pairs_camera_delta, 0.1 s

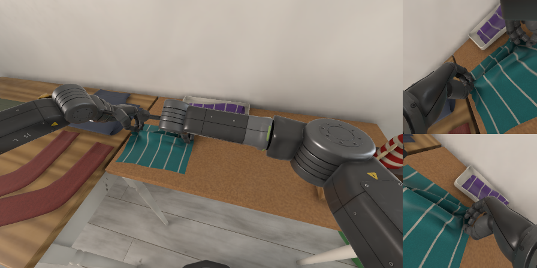R -44 13 588, 4 67 74, 22 -73 65, 8, tips 15 31 123, 24 59 125, 6 48 124, -10 40 65, -21 39 59. L -238 -12 582, 4 67 74, -33 71 -62, 0, tips 18 -53 119, 23 -65 124, 6 -55 124, -10 -43 56, -22 -42 51. Base. Head 12 36. Camera 453, -4 -68 -73

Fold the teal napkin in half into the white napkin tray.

R: position x=+0 y=+3 z=+2 rotation rx=-0.3 ry=+0.0 rz=+0.0 grip=-8 thumb thumb_x=+3 thumb_y=+24 thumb_z=-9 index index_x=-3 index_y=-13 index_z=-6 middle middle_x=-1 middle_y=-11 middle_z=-6 ring ring_x=+0 ring_y=+0 ring_z=-2 little little_x=+1 little_y=+0 little_z=-2 | L: position x=+0 y=+0 z=+0 thumb thumb_x=+0 thumb_y=-12 thumb_z=-6 index index_x=-1 index_y=+10 index_z=-3 middle middle_x=+0 middle_y=+9 middle_z=-6 ring ring_x=+0 ring_y=+0 ring_z=+0 little little_x=+1 little_y=+1 little_z=+0 | base forward=+0 left=+0 turn_left=+0.0 | head pan=-0.1 tilt=+0.0
